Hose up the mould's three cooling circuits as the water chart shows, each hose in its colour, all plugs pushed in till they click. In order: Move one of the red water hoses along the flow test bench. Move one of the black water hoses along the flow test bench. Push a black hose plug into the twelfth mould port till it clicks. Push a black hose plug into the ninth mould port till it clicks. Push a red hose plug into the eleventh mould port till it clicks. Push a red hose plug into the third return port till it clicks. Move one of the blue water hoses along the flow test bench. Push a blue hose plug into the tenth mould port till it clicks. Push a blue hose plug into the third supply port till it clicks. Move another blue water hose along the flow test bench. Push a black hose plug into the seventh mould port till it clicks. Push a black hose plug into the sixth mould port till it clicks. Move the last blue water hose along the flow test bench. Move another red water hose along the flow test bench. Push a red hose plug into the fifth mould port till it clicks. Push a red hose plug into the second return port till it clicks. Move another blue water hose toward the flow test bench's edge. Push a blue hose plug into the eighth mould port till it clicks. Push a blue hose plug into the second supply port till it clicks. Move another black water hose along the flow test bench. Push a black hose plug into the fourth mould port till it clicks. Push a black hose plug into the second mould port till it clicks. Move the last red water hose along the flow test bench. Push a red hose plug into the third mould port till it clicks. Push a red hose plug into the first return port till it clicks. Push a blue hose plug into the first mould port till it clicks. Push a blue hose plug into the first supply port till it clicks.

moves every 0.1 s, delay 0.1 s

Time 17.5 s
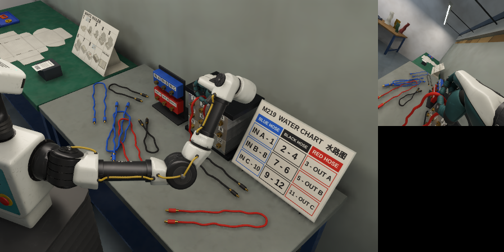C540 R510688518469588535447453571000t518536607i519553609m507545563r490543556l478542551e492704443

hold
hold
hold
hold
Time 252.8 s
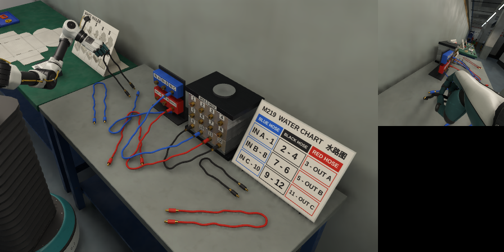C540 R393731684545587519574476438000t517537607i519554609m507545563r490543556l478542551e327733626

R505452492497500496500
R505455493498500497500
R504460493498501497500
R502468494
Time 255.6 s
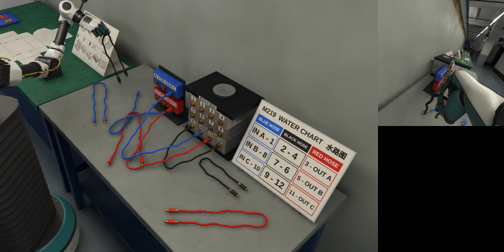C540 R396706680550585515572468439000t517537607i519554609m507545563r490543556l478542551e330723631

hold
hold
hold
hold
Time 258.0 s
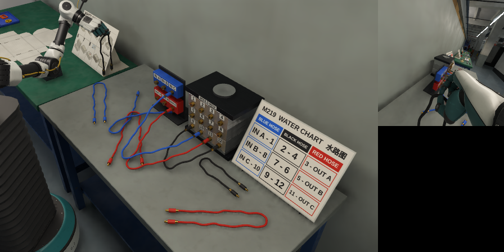C540 R396706680550585515572468439000t517537607i519554609m507545563r490543556l478542551e330723631

hold
hold
hold
hold
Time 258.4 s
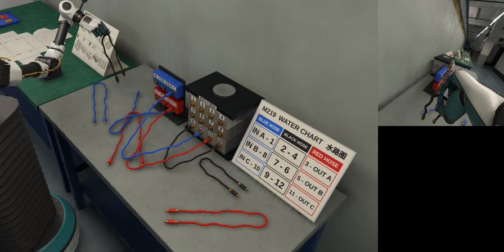C540 R396706680550585515572468439000t517537607i519554609m507545563r490543556l478542551e330723631

hold
hold
hold
hold
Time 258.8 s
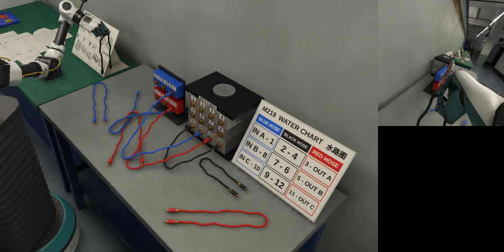C540 R396706680550585515572468439000t517537607i519554609m507545563r490543556l478542551e330723631

hold
hold
hold
hold
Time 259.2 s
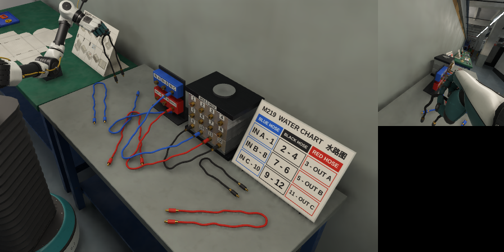C540 R396706680550585515572468439000t517537607i519554609m507545563r490543556l478542551e330723631

hold
hold
hold
hold
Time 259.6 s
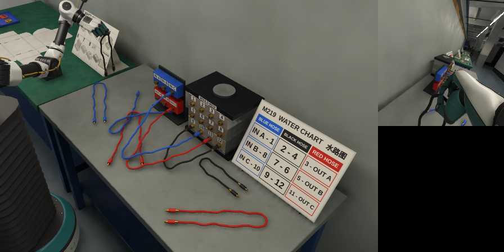C540 R396706680550585515572468439000t517537607i519554609m507545563r490543556l478542551e330723631

hold
hold
hold
hold
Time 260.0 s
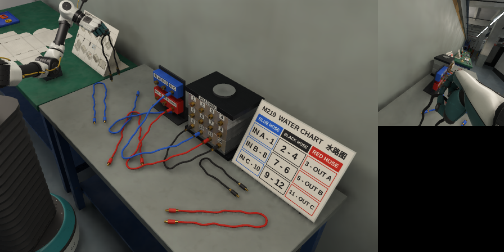C540 R396706680550585515572468439000t517537607i519554609m507545563r490543556l478542551e330723631

hold
hold
hold
hold
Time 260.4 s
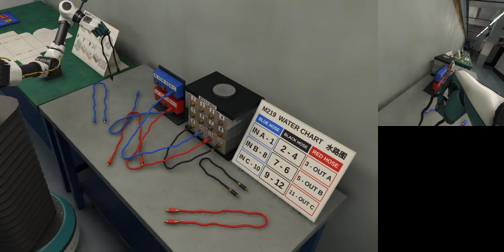C540 R396706680550585515572468439000t517537607i519554609m507545563r490543556l478542551e330723631

hold
hold
hold
hold
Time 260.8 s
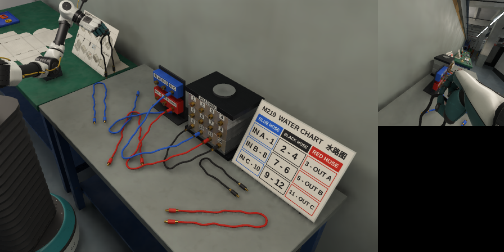C540 R396706680550585515572468439000t517537607i519554609m507545563r490543556l478542551e330723631

hold
hold
hold
hold
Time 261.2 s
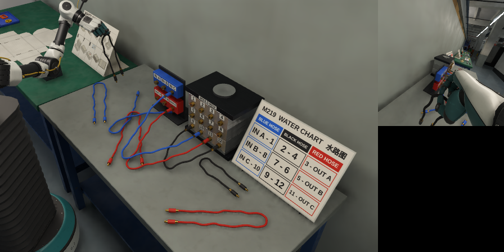C540 R396706680550585515572468439000t517537607i519554609m507545563r490543556l478542551e330723631

hold
hold
hold
hold
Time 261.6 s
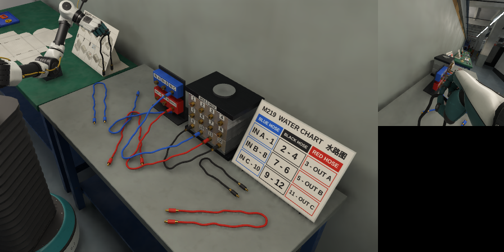C540 R396706680550585515572468439000t517537607i519554609m507545563r490543556l478542551e330723631

hold
hold
hold
hold
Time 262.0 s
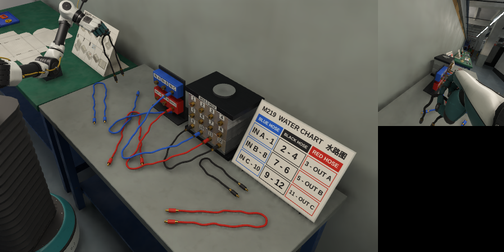C540 R396706680550585515572468439000t517537607i519554609m507545563r490543556l478542551e330723631

hold
hold
hold
R492493498500492499500
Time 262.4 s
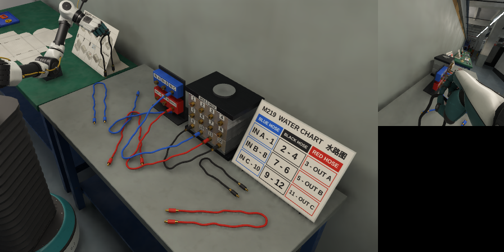C540 R396706680550585515572468439000t517537607i519554609m507545563r490543556l478542551e330723631

R485489497499483499500
R482488497498478499500
R484488497498477499500
R486489497498476499500
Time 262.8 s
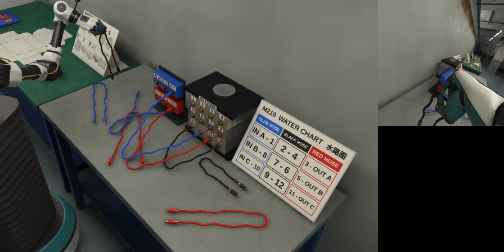C540 R391702680546585525584466459000t517537607i519554609m507545563r490543556l478542551e326730629

R488490497498476499500
R488490498498476499500
R488490498498476498500
R489490498499476498500
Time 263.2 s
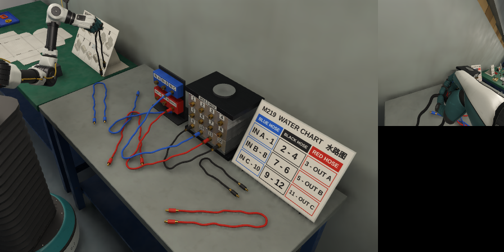C540 R386699680536586537593464491000t518537607i519554609m507545563r490543556l478542551e326734626

R490491497499477498500
R490491497499476498500
R490492498499476498500
R491491498499476498500
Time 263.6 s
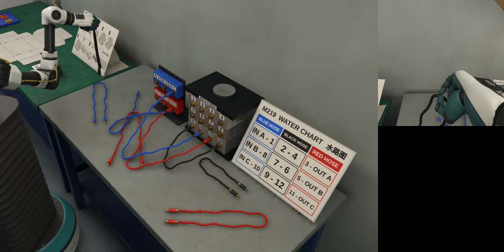C540 R382696680525585546589461524000t518537607i519554609m507545563r490543556l478542551e331736623

R491492498499476498500
R491492498500477498500
R491492498500478499500
R491492498500479499500
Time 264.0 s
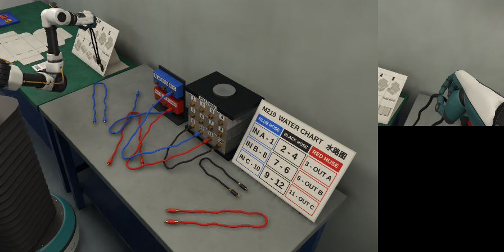C540 R378694680511585551575459553000t518537607i519554609m507545563r490543556l478542551e343737617

R492492499500479498500
R492493499500479498500
R492492499500479499500
R492492499501480499500
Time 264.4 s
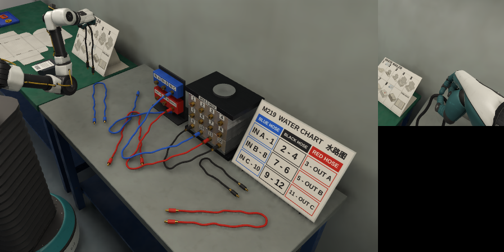C540 R375691680498586551554458573000t518537607i519554609m507545563r490543556l478542551e359734607

R492492499501479500500
R491492499501478500500
R491492500501478499500
R491491500502477499500
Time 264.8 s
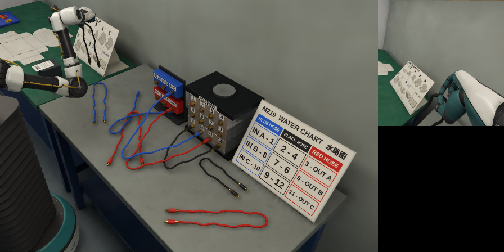C540 R371689679484586549528457586000t518537607i519554609m507545563r490543556l478542551e373728595

R491490501502476500500
R491490501502476500500
R490490501502476499500
R490490501503476499500
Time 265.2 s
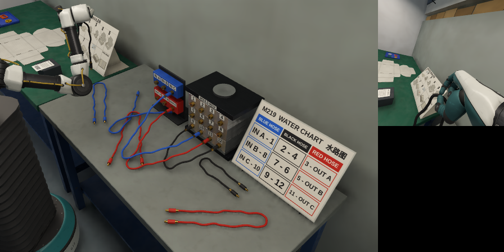C540 R367686679469585542496455589000t518537607i519554609m507545563r490543556l478542551e378721592

R490490500503476500500
R488490500502476500500
R487489500502476499500
R485488501502476499500
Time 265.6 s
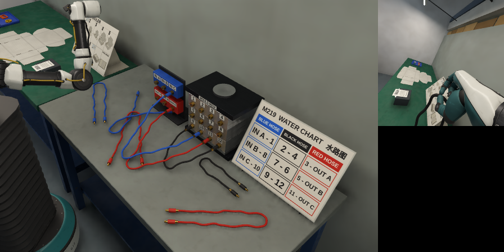C540 R362683679457585532466452581000t518537607i519554609m507545563r490543556l478542551e377716599

R484487500502478500500
R482486500502482500500
R481486499501486500500
R487491498
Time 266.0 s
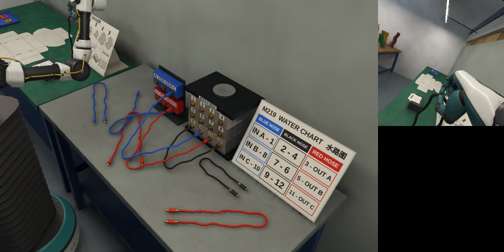C540 R355678680450584521444450566000t518537607i519554609m507545563r490543556l478542551e372710609

R494495499500497500500
hold
R499498499
hold
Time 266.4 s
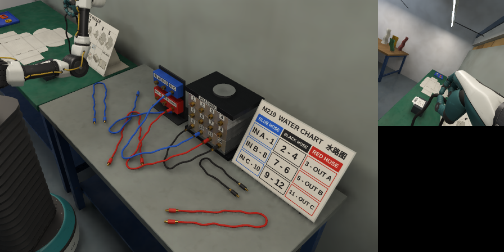C540 R353677679449584518441450563000t518537607i519554609m507545563r490543556l478542551e371709611

hold
hold
B499498499
B497495498
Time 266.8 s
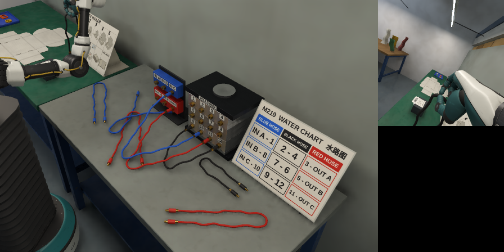C540 R353677679449584518441450563000t518537607i519554609m507545563r490543556l478542551e371709610

B495490496
B492486493
B490481491
B487477490
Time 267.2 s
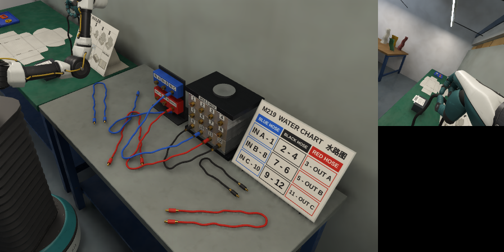C540 R359677675449584519442450564000t518537607i519554609m507545563r490543556l478542551e377709604

B485474489
B484471487
B482468485
B480465484
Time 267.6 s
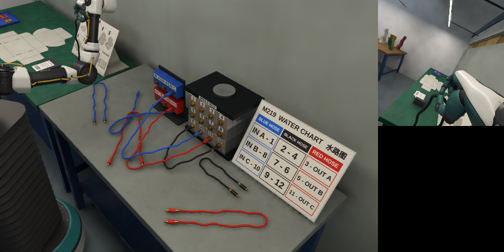C540 R373677662450584521444450566000t518537607i519554609m507545563r490543556l478542551e389709590

B479463483
B478460482
B477458482
B477458481
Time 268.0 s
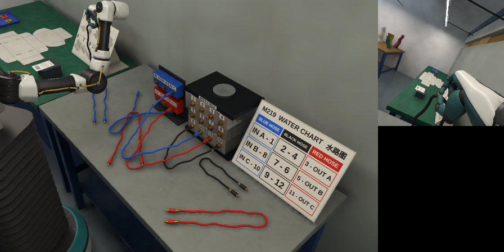C540 R391677644451584523447450569000t518537607i519554609m507545563r490543556l478542551e404709571

B476458481
B476458481
B476458481
B477459481
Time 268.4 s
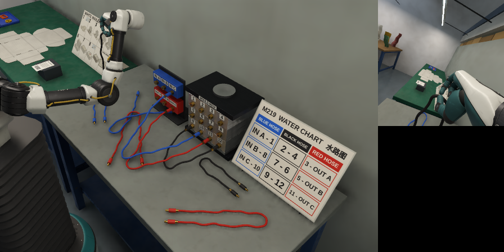C540 R411677623452584526451450572000t518537607i519554609m507545563r490543556l478542551e419709549

B477460482
B479462483
B480464484
B482467485
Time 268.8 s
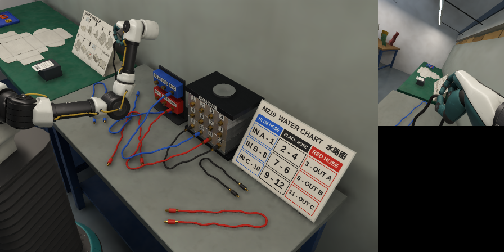C540 R428677602454584529455450574000t518537607i519554609m507545563r490543556l478542551e432709529

B483469486
B484472487
B486476489
B489480491
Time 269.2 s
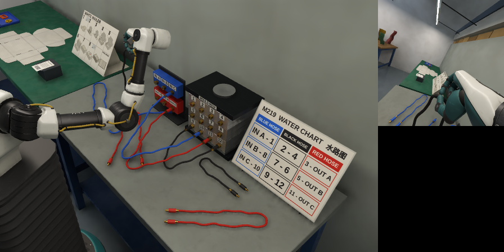C540 R440677585455584530458450576000t518537607i519554609m507545563r490543556l478542551e440709513

B491484493
B494488495
B496492497
hold
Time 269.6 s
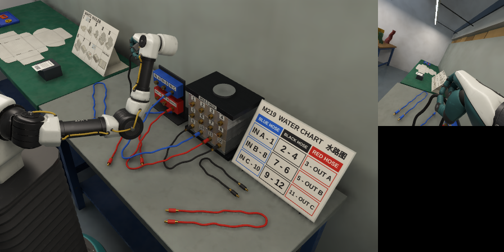C540 R445677577455584531460450577000t518537607i519554609m507545563r490543556l478542551e444709506

hold
hold
hold
hold
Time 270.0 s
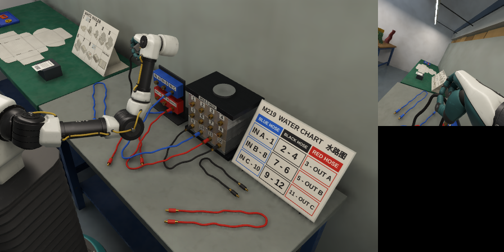C540 R445677577456584531460450577000t518537607i519554609m507545563r490543556l478542551e444709506

hold
hold
hold
hold
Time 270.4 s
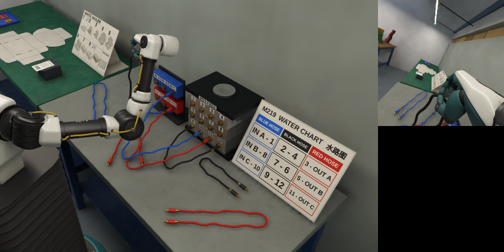C540 R446677577455584531460450577000t518537607i519554609m507545563r490543556l478542551e444709506

hold
R507499505
R515503511
R514518511
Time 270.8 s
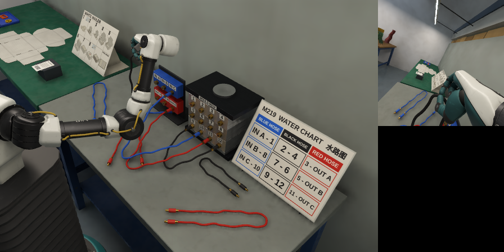C540 R448677578455584531460450577000t518537607i519554609m507545563r490543556l478542551e444707508

R508533508
R506542504500501499500
R504541502
R502537502
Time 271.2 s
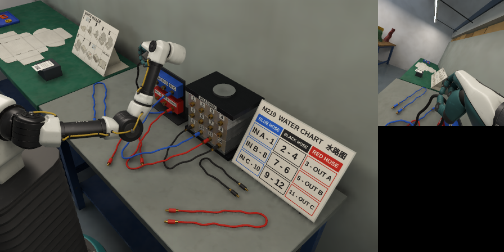C540 R453692582456584531460450577000t518537607i519554609m507545563r490543556l478542551e443715505

R501532502
R500524501
R499516501
R499508500
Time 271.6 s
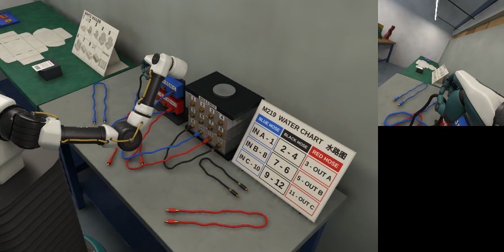C540 R454705582456584532460450577000t518537607i519554609m507545563r490543556l478542551e442721502

R499504500
hold
R498499499
hold
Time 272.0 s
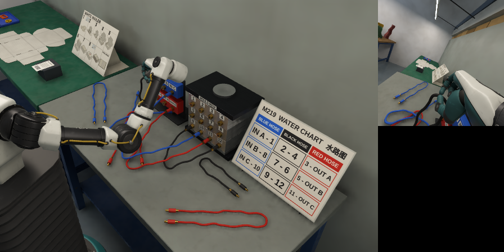C540 R454707583456584532460450577000t518537607i519554609m507545563r490543556l478542551e441722501

hold
hold
R501513495497500498500
R504530489494500497500
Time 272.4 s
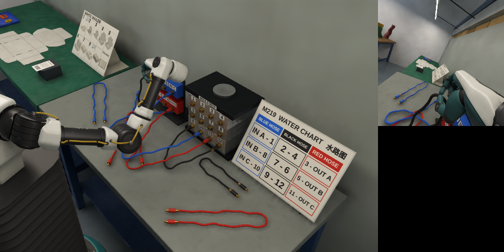C540 R454707582456584531460451577000t518537607i519554609m507545563r490543556l478542551e441723501

R507541484493500496500
R509543480492500495500
R511542475492500495500
R513540472492500496500
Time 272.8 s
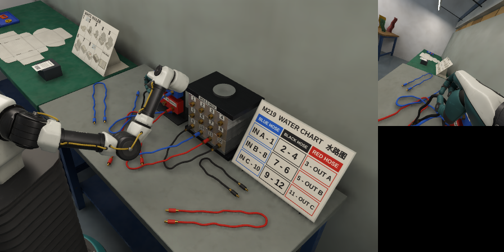C540 R458725575462590522457462582000t518537607i519554609m507545563r490543556l478542551e441728493

R516534466493500496500
R518529462494500497500
R520523459495500497500
R522520456496500498500
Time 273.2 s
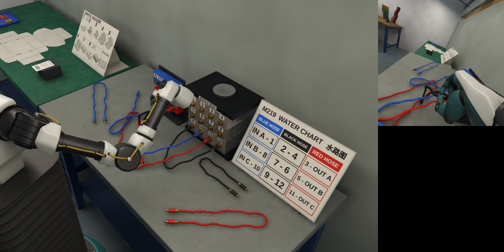C540 R465740560466593513456472585000t518537607i519554609m507545563r490543556l478542551e443729479

R521518457496500498500
R521520457496500498500i504481486
R521522458496500498500
R520522459495500497500t502519487
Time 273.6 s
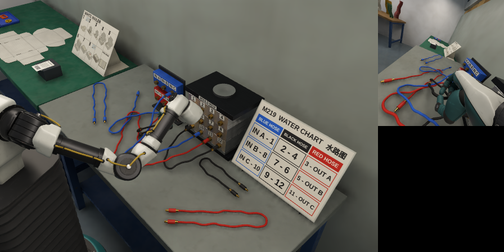C540 R475749542469595508455478587000t518537607i519554609m507545563r490543556l478542551e446725465

R520524459494500497500
R519525460494499497500t502520487
R518527462494500496500
R516528466493500496500
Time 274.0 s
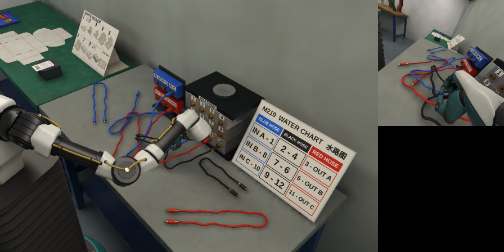C540 R484760525472596501454486588000t518537607i519553609m507545563r490543556l478542551e446722459

R512528473492500496500i504481485
R507527483494499497500
R503523491496500497500
R500517497
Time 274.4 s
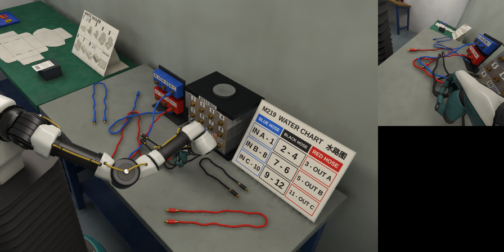C540 R489773514476597492454496589000t518537607i519553609m507545563r490543556l478542551e445725460

R499509498499500499500
hold
R498498500
hold
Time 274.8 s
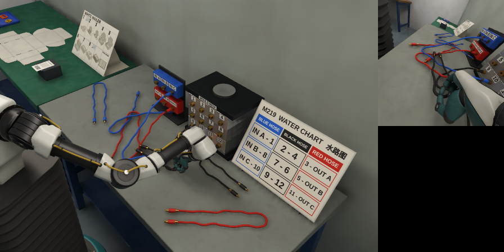C540 R490777514478597491454498589000t518537607i519553609m507545563r490543556l478542551e444726461

Ri504481486
Rt501511493i503490491m500500503r500499502l500500501
R498499500t499495498i499507497m500499506r500497506l500499503
Rt498485500i498519499m500499509r500498508l501497506
Rt498482501i498518499m500499507r500499507l501498506
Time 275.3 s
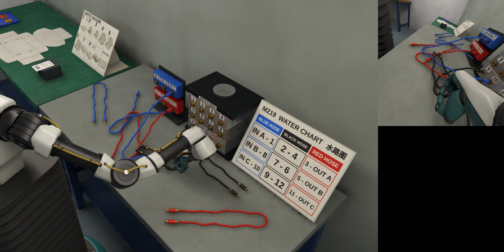C540 R489777514478597491454498589000t518536605i519557607m507544567r490541560l478541553e444727461

Ri498514500m500500505
Ri499505500r500500502
Rt500498499l500500502
hold
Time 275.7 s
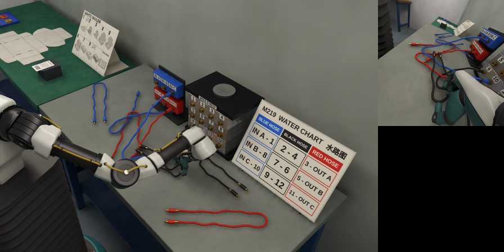C540 R489777514478597491454498589024t516520607i516574607m507544574r490541565l479539558e444727461

hold
hold
hold
R498499499
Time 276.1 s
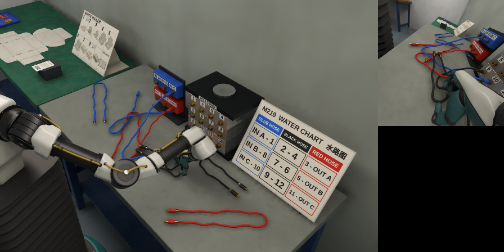C540 R490777514478597491454498589025t516519606i516574608m507544574r490541566l478539560e444727461

hold
hold
R499496500
R498494500
